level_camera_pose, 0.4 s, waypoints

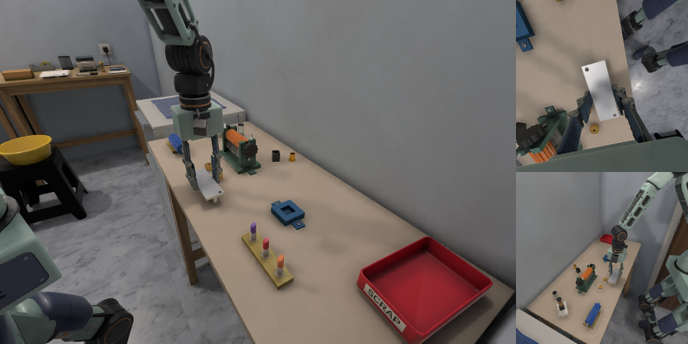R -128 341 506, 0 100 0, -85 0 -52, 45. Base. Camera 388, 1 54 84, 100 -1 0
R468585376500600500415500448045 B500500500

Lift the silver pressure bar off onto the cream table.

R468589376500600500415500448035
